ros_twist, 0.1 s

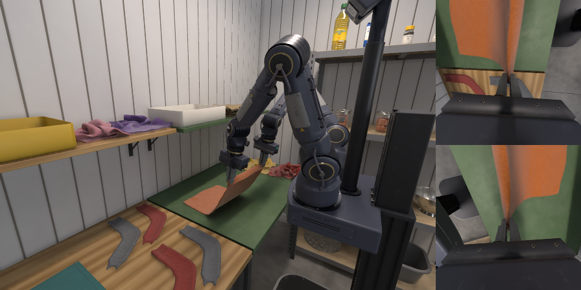R 345 -24 218, 16 -2 -99, 98 -14 16, 5. L 375 231 219, 16 -1 -99, -98 10 -16, 6. Base. Camera -39 904 585, 56 -79 -27, -82 -58 1

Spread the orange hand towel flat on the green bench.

right_twist: {linear: {x: -0.026, y: -0.009, z: 0.141}, angular: {x: -0.02, y: -0.12, z: 0.12}}
right_gripper: {position: 0.007}
left_twist: {linear: {x: -0.049, y: -0.009, z: 0.142}, angular: {x: -0.01, y: -0.11, z: 0.07}}
left_gripper: {position: 0.007}
cmd_vel: {linear: {x: 0.000, y: 0.000}, angular: {z: 0.00}}
